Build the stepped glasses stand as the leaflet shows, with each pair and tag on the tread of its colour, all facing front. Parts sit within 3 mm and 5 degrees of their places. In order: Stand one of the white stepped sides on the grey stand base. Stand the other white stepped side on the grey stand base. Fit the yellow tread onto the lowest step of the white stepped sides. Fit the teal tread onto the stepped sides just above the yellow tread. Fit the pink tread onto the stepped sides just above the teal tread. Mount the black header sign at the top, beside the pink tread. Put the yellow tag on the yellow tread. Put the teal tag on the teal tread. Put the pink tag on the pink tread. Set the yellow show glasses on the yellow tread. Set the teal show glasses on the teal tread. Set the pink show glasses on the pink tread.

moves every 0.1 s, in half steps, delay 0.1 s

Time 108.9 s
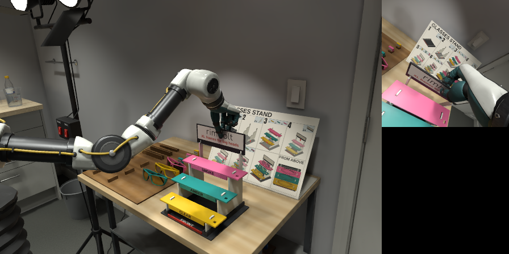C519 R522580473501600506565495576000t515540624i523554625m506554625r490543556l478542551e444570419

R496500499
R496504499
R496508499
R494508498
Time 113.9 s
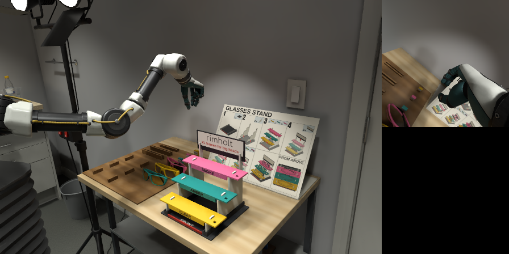C519 R496572549502600509554492584026t515526624i524567626m506567625r490540566l479540559e430568480

hold
hold
hold
hold
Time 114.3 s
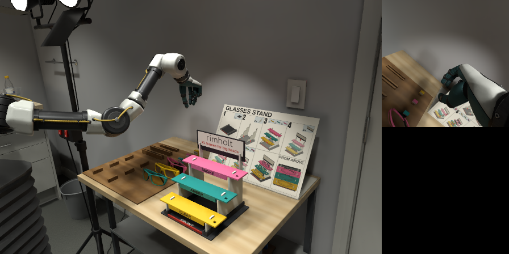C519 R495572550502600509554491584026t515526624i524567626m506567625r490540566l479540559e428568484

hold
hold
hold
hold
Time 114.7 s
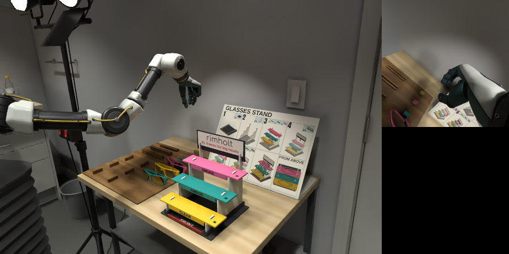C519 R494572552502600509553491584026t515526624i524567626m506567625r490540566l479540559e428568485

hold
hold
hold
R498512504500504497500
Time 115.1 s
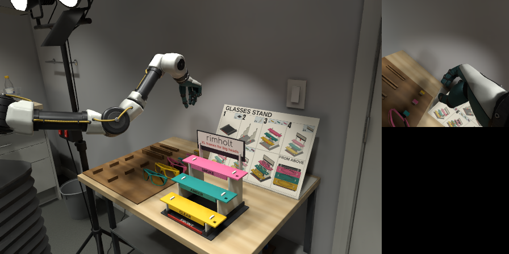C519 R494572551502600509553491584026t515526624i524567626m506567625r490540566l479540559e428568485

R503530510502508496500
R506556516505512493500
R507574520507514489500
R507596523508514488500
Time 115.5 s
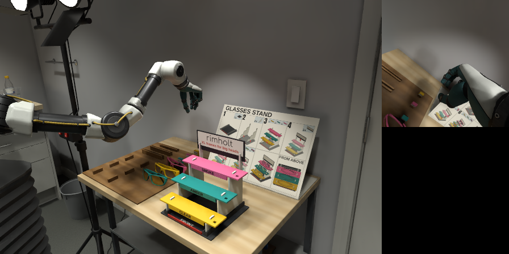C519 R496582555507599511559487580026t515526624i524567626m506567625r490540566l479540559e427576482

R504606523511514488500
R500614518514512488500
R496612514514508488500
R494608508511504491500
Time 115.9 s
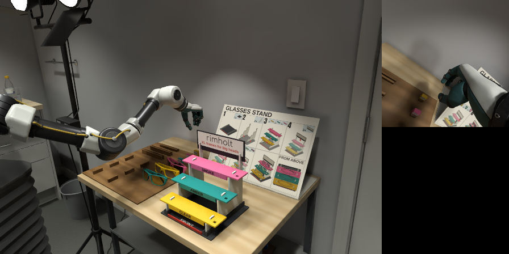C519 R498605559517597518564476573026t515526624i524567626m506567625r490540566l479540559e423589476

R494598505510502494500
R498576504509502495500
R500556503
R500524503
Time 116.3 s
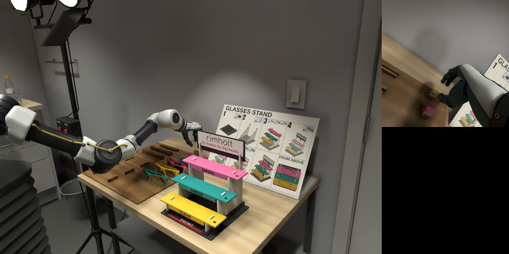C519 R498622561520595523564470571026t515526624i524567626m506567625r490540566l479540559e419596473

R497508500
hold
hold
hold
hold
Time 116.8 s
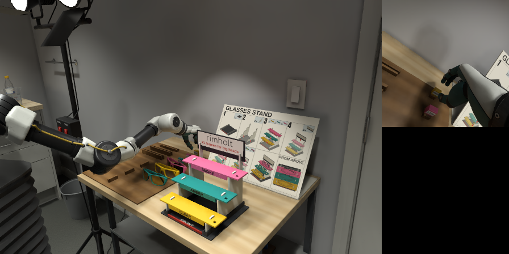C519 R498624561520595523564470571026t515526624i524567626m506567625r490540566l479540559e419596474

R499492498
hold
R497494500
hold
hold
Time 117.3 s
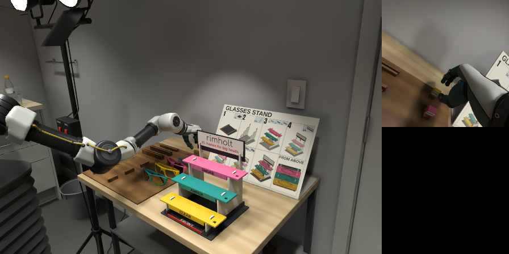C519 R498624561520595523564470571026t515526624i524567626m506567625r490540566l479540559e419596474

hold
R503514503t500503500i500498500m500498500
R506534508t501507499i500496499m500496499r500500498l500500498
R506546510t500504500i500494500m500495500r500500501l500499500
R505540509t500503500m500495500r500500501
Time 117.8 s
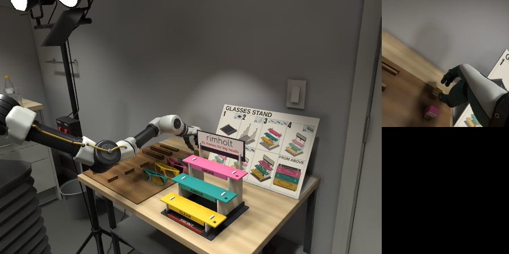C519 R499629562520595523564470571019t515531624i524564625m506565625r490540565l479540558e417596478

R502524506t500502500i500496500m500496500l500500501
Rt500503500i500494500m500495500
Rt500503500m500495500
Rt500498500i500494500m500495500
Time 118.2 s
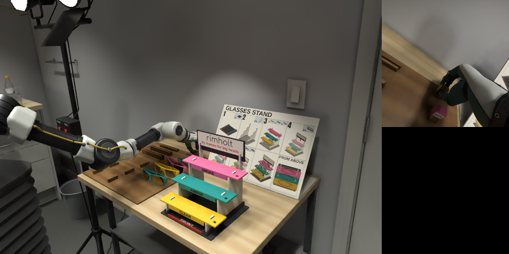C519 R500634564520595523564470571012t515532624i524559626m506559625r490540566l479539559e416596480

Rt500502499i500498499m500499499
Rt501509497i499497498m500498498r500500498l500500499
Rt501516496i499496498m499497498r500500497l501500497
Rt501516496i499494498m499495498r500500497
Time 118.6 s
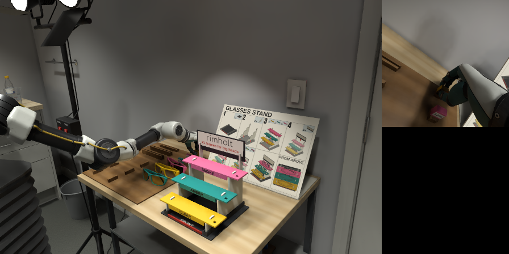C519 R500634564520595523564470571009t515533624i524557625m507557625r490540565l479539559e416596480

R497494497502500499500t501514496r500500497l501501497
Rr500500497
Ri498493497m500494497r500500497l500500498
R497494500r500500497l500500498
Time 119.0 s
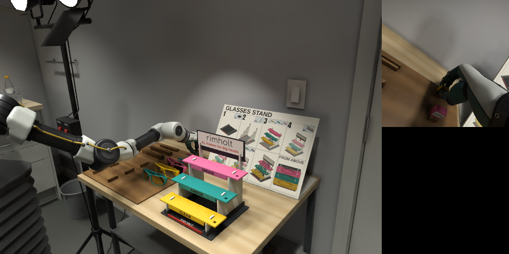C519 R500634563520595523564469571008t515534624i524557625m506557625r490540561l479540555e416596480

hold
R497484500r500501497l500501498
R499464498
R495436497
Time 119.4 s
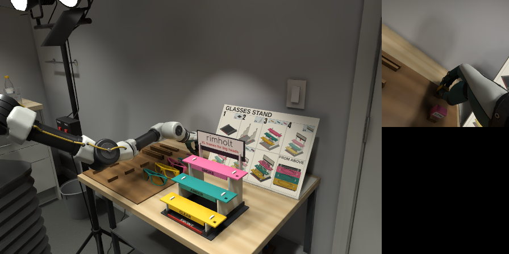C519 R500632564520595523564469571008t515534624i523557625m506557625r490541558l479541553e417596480

R489414496500498500500i499493498r499501499l500501499
R472402495497492503500
R451396492493486504500
R429402487491480505500m500495498r500501499l500500499
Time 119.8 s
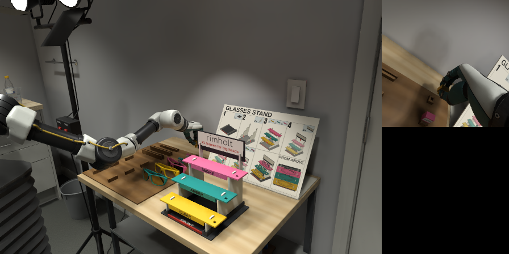C519 R497616563519596523561470573008t515534624i524556625m506557624r490542557l478542551e421593475

R411412484487474506500
R399428480483470504500
R393444475480468504500
R397458472479470502500
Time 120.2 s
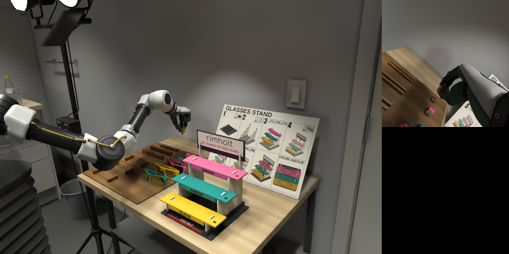C519 R479600560513598516548479585008t515534624i524556625m507557625r490542556l478542551e425590467

R407468471480472501500
R426480474482476500500
R445488478486482502500
R466494484490490501500
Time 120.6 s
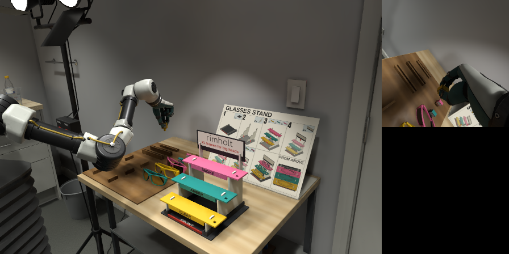C519 R462594555511599505532491594008t515534624i524556625m507557625r490542556l478542551e427587463

R482496491
R493496498
hold
hold
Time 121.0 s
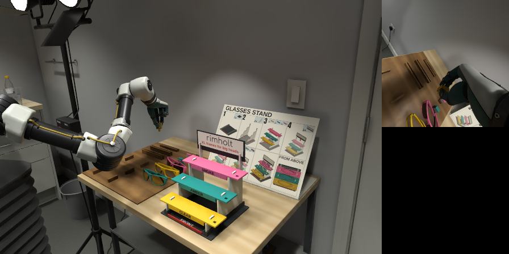C519 R459594553511599502529494596008t515534624i524556625m507557625r490542556l478542551e428587462

hold
hold
R497496500
R497498500
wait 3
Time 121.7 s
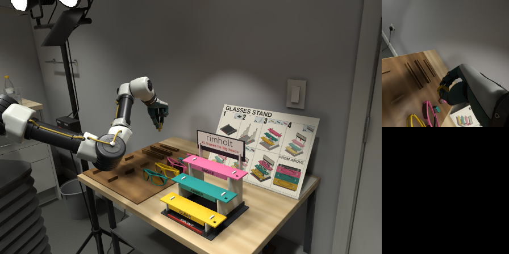C519 R459595554511599502529494596008t515534624i524556625m507557625r490542556l478542551e427587462

B500500499
B498499492
B493499480
B488498466
B483497452
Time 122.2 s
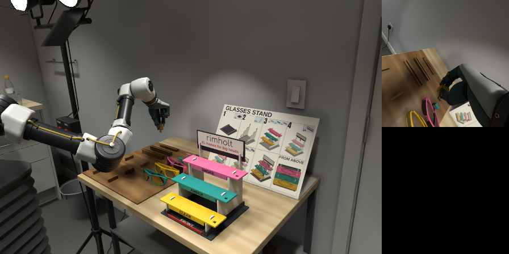C519 R463595546511599502533495594008t515534624i524556625m507557625r490542556l478542551e428587452

B480496441
B477496433
B476496430
B476496428
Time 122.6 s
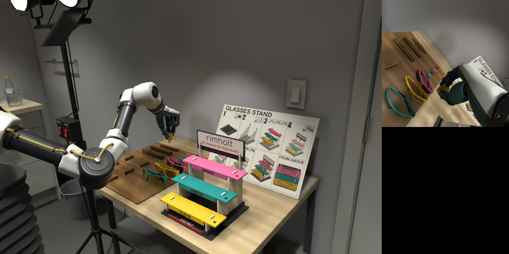C519 R476595506511599500550495587008t515534624i524556625m507557625r490542556l478542551e424587420

B476496429
B477496433
B480496441
R497496501 B485497453
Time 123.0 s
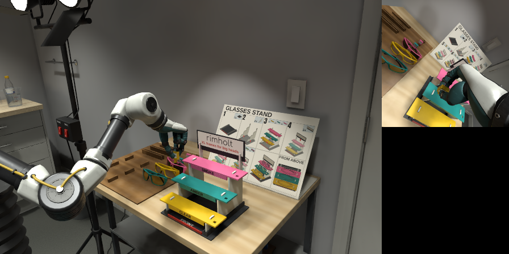C519 R482594460511599498567494574008t515534624i524556625m507557625r490542556l478542551e414587388

B489498465
B493499480
hold
hold
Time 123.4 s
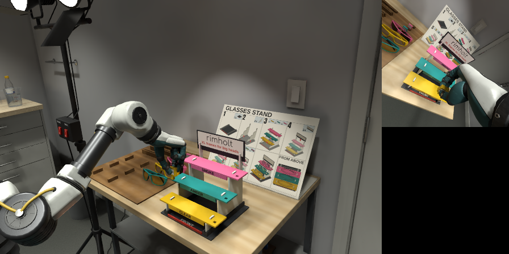C519 R482594440511599497573494568008t515534624i524556625m507557625r490542556l478542551e409587377

hold
hold
hold
Rt502514496i499494498m499496499r500501500
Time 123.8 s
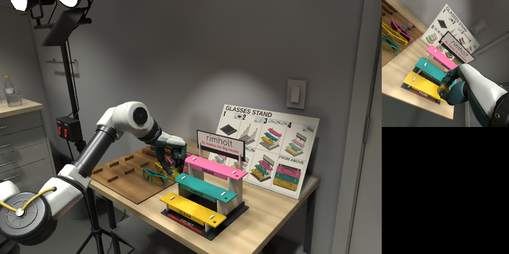C519 R482595441510599497573495568008t515534624i524556625m507557625r490542556l478542551e409587377

hold
hold
hold
R515504495502498501500
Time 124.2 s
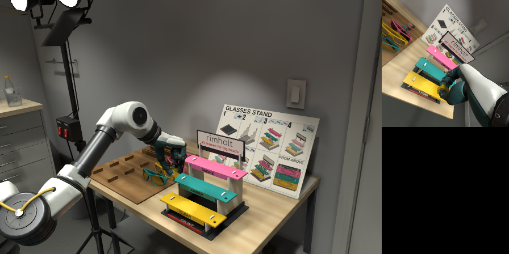C519 R482595440511599497573494568008t515534624i524557625m506558625r490543556l478542551e409587377

R534514489504494501500
R556528480508490503500
R572540471512490502500
R582552461515492499500
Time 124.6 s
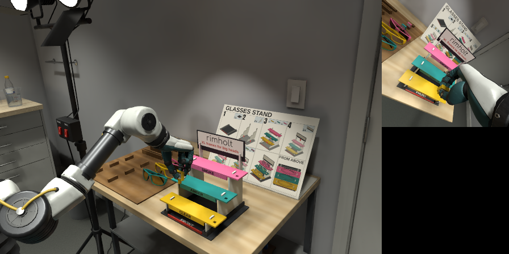C519 R491599438509600501570493571008t515534624i524557625m506558625r490543556l478542551e410586379

R584562456517492495500
R573570456517496493500
R557572459515500493500
R536564470509502493500
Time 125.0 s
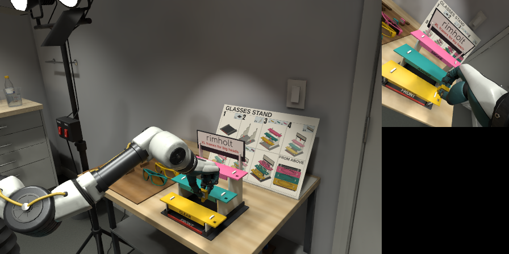C519 R507613429510599513567484573008t515534624i524557625m506558625r490543556l478542551e412585382

R517550483
R504526495501500496500
hold
hold
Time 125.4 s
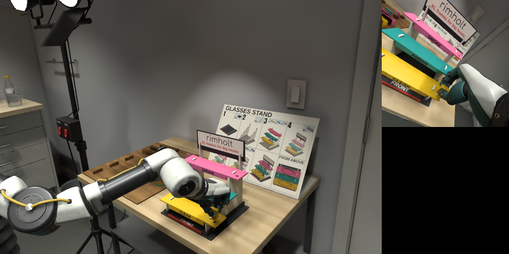C519 R511622426513598516566480572008t515534624i524557625m506558625r490543556l478542551e412586383

hold
hold
hold
R496496501
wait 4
R494494498
hold
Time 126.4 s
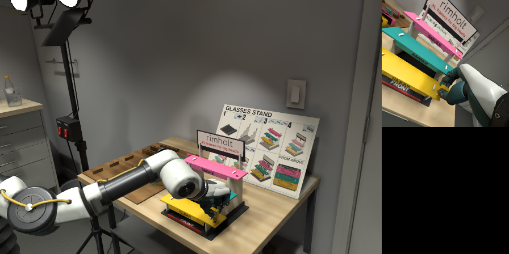C519 R511622426513598516566480572008t515534624i524557625m506558625r490543556l478542551e411587383

hold
hold
R496498501
R496502501501502498500
R496506501
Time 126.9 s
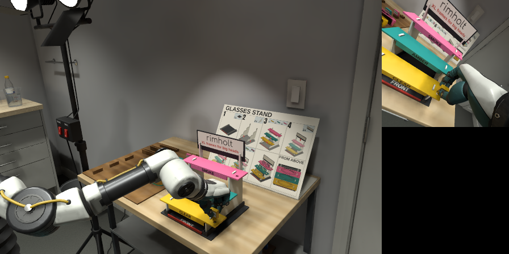C519 R511622426514598516566479572008t515534624i524557625m506558625r490543556l478542551e411587382

R496508499
hold
hold
hold
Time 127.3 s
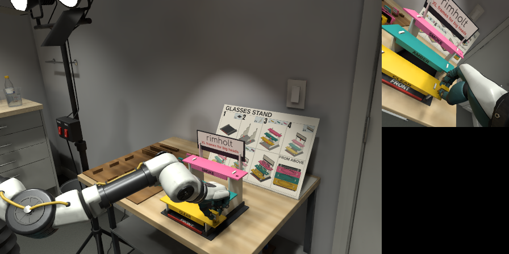C519 R511624426514598516567479571008t515534624i524557625m506558625r490543556l478542551e411587382

R496500501
R496506501
R496506501
R496502499
hold
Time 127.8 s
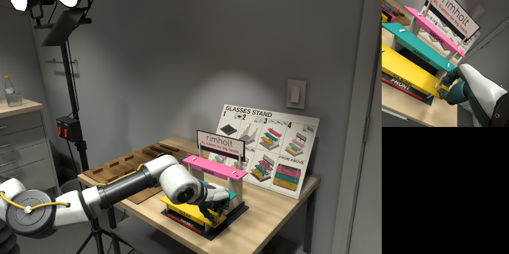C519 R511626426514598516567479571008t515534624i524557625m506558625r490543556l478542551e411588383

hold
hold
Rt501507498i499497499m500497499
Rt499500500i500499500m500499500
Rt500498500i500502500m500502500
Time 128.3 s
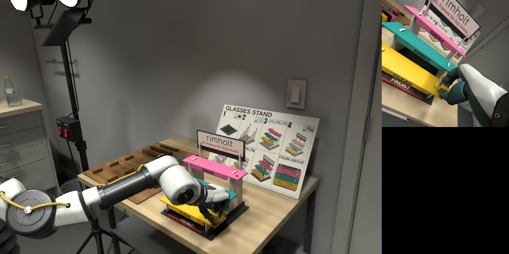C519 R510626426514598516567479571009t515533624i524557626m506558626r490543556l478542551e411588383

Rt500497500i500504500m500504500
hold
Rt500499500i500504500m500503500r500499501l500499501
Rr500500503
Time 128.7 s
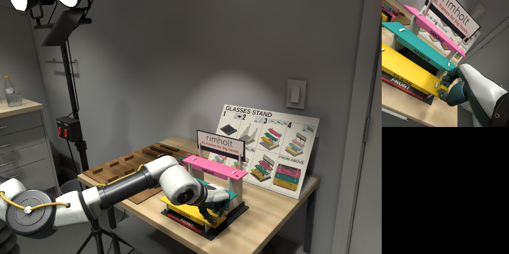C519 R510626426514598516567479571016t515531624i524561626m506562626r490543556l478541551e411588383

Rt500501500i500501500r500498506l500499504
R494486498r500499503
R491468495r500497504l501499506
R483450488500498500500r500498504
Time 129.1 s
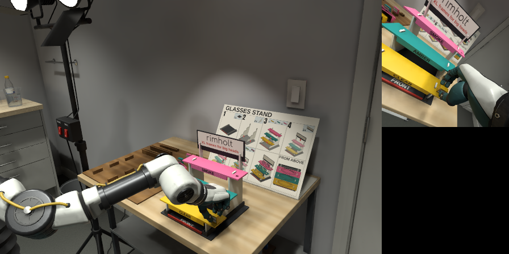C519 R510625426514598516567479571016t515531624i524562626m506563626r490541561l478540555e411588382

R474440482498494499500l501499504
R467438486495484496500
R460438494492470493500r500501501
R453440502490460492500r500501501
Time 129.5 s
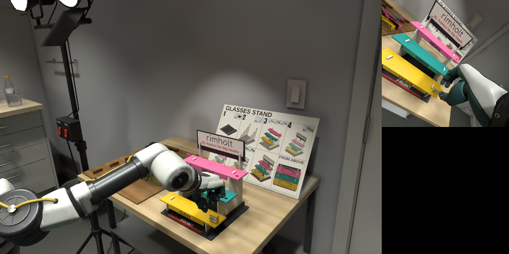C519 R505612423515598514558480579016t515532624i524562626m506563626r490540565l479539559e410581371

R447440506489452490500
R442442507487448489500
R440444506488446487500
R442448507490448488500
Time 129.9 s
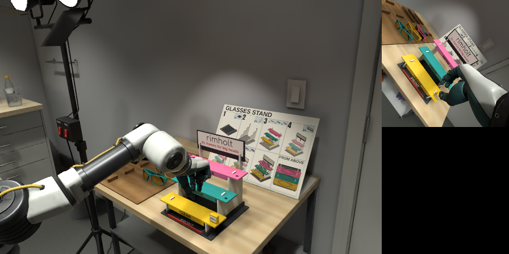C519 R494601425518598511526484595016t515532624i524562626m506563626r490540566l479539560e410571364

R446456508493452489500
R455466507494460492500
R464474504496470494500
R476482502497482497500
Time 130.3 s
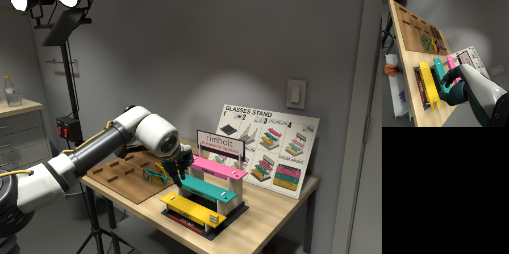C519 R486594426521597512497488599016t515532624i524562626m506563626r490540566l479539560e410566361

hold
R496494501500498500500
hold
hold
